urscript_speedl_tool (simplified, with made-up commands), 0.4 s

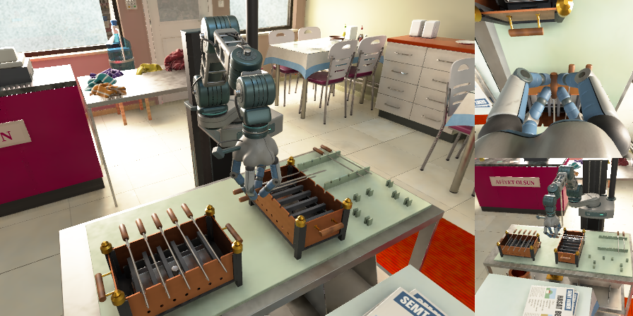R 32 461 657, 0 100 0, 33 0 95, 19, tips 0 -19 156, 19 0 157, 0 19 156, -18 0 156. Base. Camera 623, -2 49 87, 100 3 0

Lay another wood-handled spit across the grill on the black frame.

speedl(in_tool([0.001, -0.001, 0.054, -0.01, -0.01, 0.02]), a=5)
rq_move(249)
set_thumb([0.000, 0.000, 0.000])
set_index([0.000, 0.000, 0.000])
set_middle([0.000, 0.000, 0.000])
set_ring([0.000, 0.000, 0.000])
set_base([0.000, 0.000, 0.000])
